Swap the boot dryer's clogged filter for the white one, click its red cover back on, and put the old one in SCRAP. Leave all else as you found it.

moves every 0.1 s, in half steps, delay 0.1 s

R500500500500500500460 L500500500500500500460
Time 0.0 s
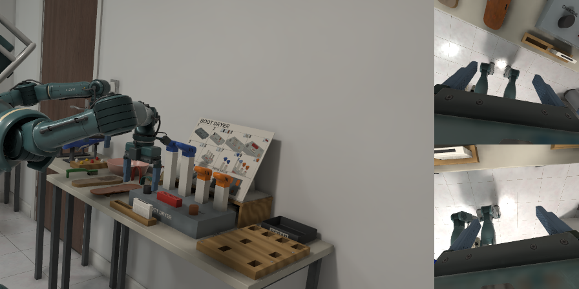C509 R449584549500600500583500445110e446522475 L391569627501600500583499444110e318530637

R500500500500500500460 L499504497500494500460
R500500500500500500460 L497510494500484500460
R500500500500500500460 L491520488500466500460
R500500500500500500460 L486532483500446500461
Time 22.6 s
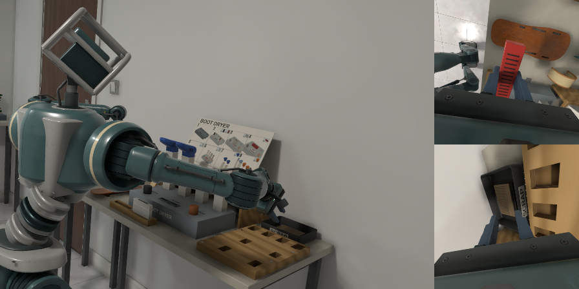C509 R564606585546574549449567446034e525559485 L404594651500600500569500573028e330542639

R418468432477500523500
R417468429477500523500
R415468430477498523500
R411468433477500523500
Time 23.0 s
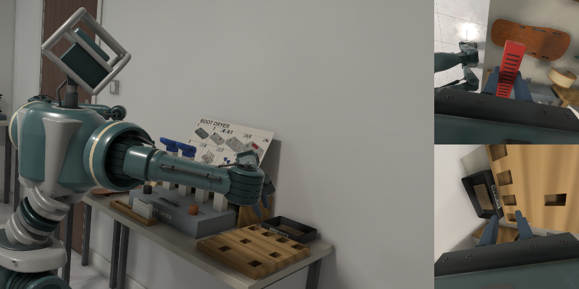C509 R549600572535586537441551438034e524555477 L404594651500600500569500573028e330542639

R407472444477500523500
R400474454477500523500e501482498
R394480473480500522500e505482518 Le498498499
R388488492481500518500
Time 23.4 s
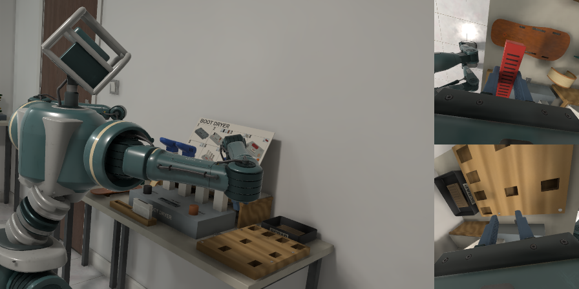C509 R528593560521595523434531431034e523552473 L404593651500600501569500573028e330542639

R390498513485500515500
R393504530488500512500
R397510542489500510500
R400512550492500509500
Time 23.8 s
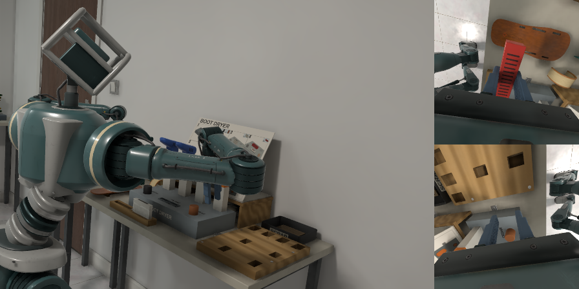C509 R504593564512599512432517429034e525550485 L404594651500600501569500573028e330542639

R401514551492500508500e498498606
R401514551492500508500e490498609
R403514552494500508500e482502606
R403514552494498508500 L500500500498500499500
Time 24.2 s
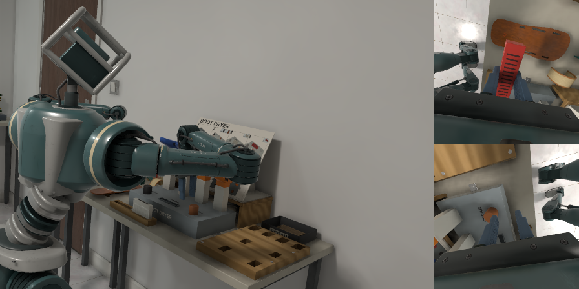C509 R483596575506600506431508428034e525550508 L404594651500600501569500573028e330541639

R404514550495498507500
R407518549495500507500
R412522551496500505500
R420528553497500503500
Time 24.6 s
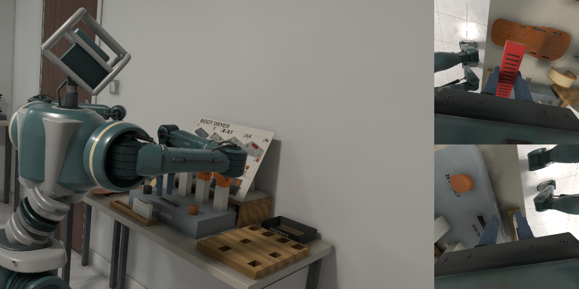C509 R462600586501600501431502427034e518552531 L404593651500600500569500573028e330542639

R427532551
R436534551499500502500
R453528538
R472520525
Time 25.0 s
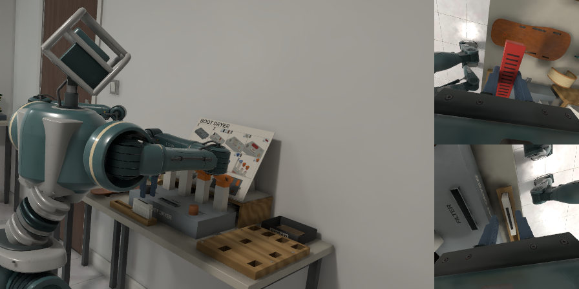C509 R447607597500600499431499427034e506556547 L404594651500600500569500573028e330542639

R488510512 L500500500
R496502505
hold
hold
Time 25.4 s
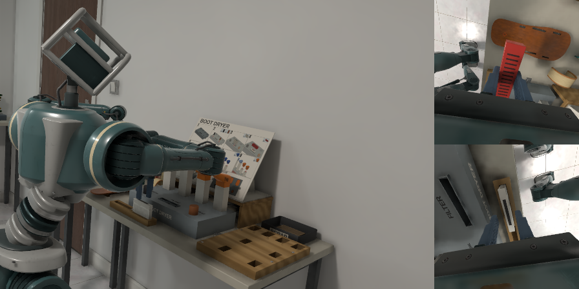C509 R445609599500600499431500427034e502557551 L404594651500600500569500573028e330542639

R502514496
R501530494500500500494
R501536494
R502532496
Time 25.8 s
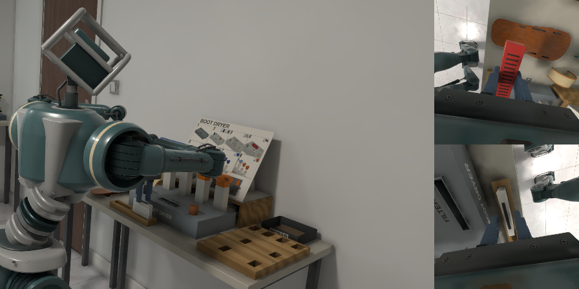C509 R445613598500600500431499427028e503559550 L404594651500600500569500573028e330542639

R500518500
R500506500
hold
R500500500500500500472
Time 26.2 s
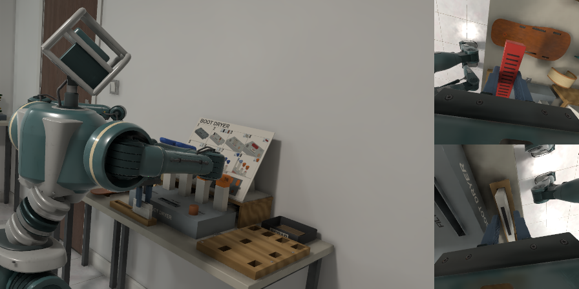C509 R445616598500600500431500427028e503561550 L404594651500600500569500573028e330542639

hold
hold
hold
hold
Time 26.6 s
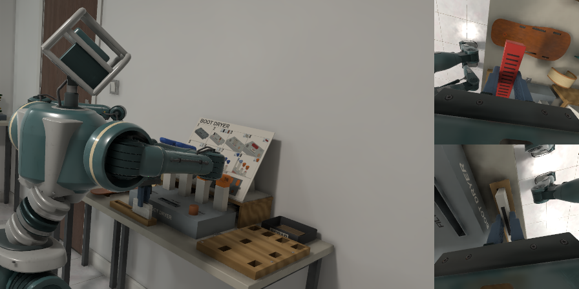C509 R445616598500600500431499427013e503561550 L404594651500600500569500573028e330542639

hold
R500488500
R500472500
R500448500
R504430502
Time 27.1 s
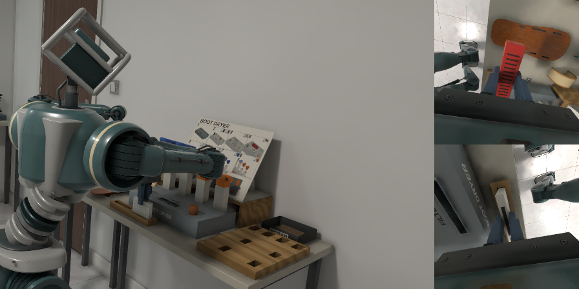C509 R445613598500600500431500427013e503559550 L404594651500600500569500573028e330542639

R515426506
R531434514
R552458525
R567486531
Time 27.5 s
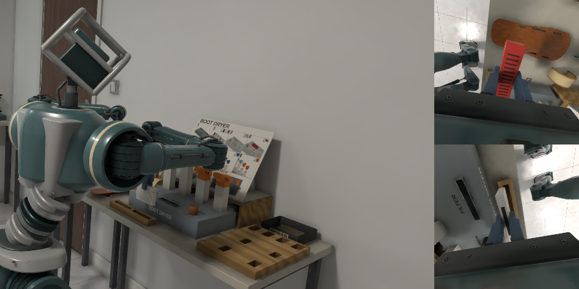C509 R448598600500600500431500427013e504552550 L404594651500600500569500573028e330542639

R571502533
R568506530
R553506523
R535504515
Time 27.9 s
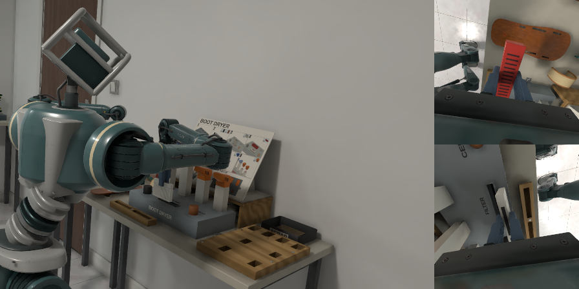C509 R463597606500600499431499427013e507551546 L404594651500600500569500573028e330542639

R517502507
hold
hold
hold
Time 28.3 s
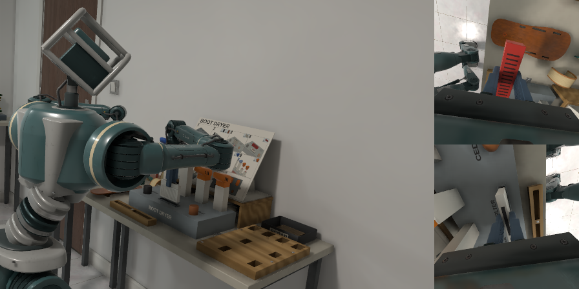C509 R468598608500600500431500427013e508551546 L404594651500600500569500573028e330542639

R497508501
R497516501
R500520500
R500520500
R500524500
